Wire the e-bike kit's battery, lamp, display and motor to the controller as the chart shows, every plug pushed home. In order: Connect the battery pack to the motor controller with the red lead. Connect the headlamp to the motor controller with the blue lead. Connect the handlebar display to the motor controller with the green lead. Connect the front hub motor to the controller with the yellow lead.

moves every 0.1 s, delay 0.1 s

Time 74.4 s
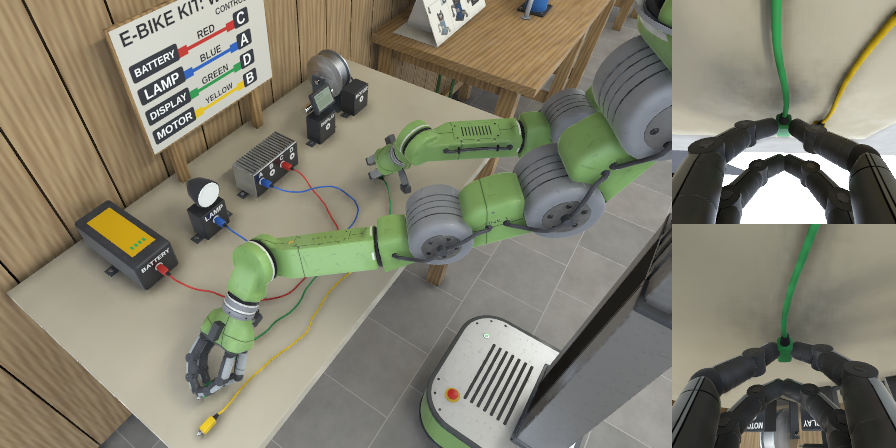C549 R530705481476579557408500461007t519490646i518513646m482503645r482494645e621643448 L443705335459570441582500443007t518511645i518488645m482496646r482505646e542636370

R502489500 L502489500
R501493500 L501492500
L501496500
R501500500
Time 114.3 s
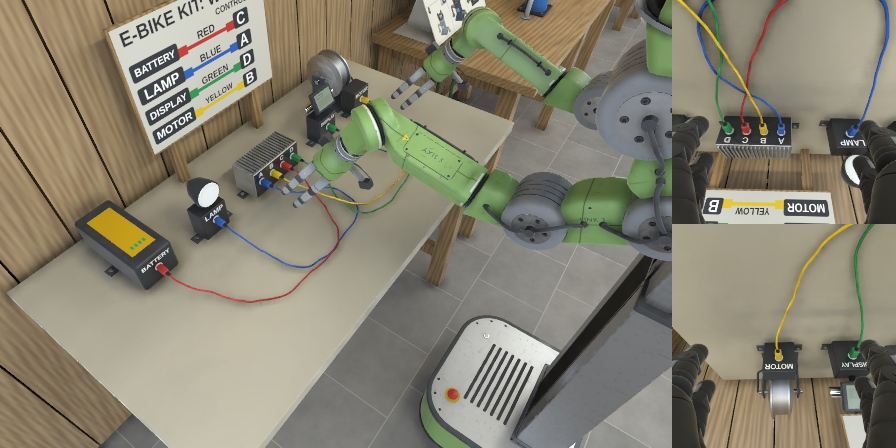C549 R554676529453582533442500419126t518426647i518574647m482574647r482426647e641640460 L489676440453582534442500419126t518574647i518426646m482426647r482574646e583636378

hold
hold
hold
hold
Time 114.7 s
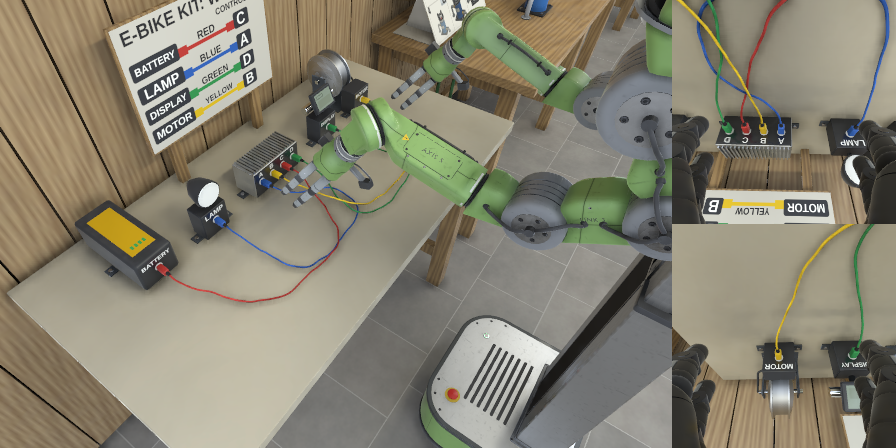C549 R554676529453582533442500419126t518426647i518574647m482574647r482426647e641640460 L489676440453582534442500419126t518574647i518426646m482426647r482574646e583636378

done
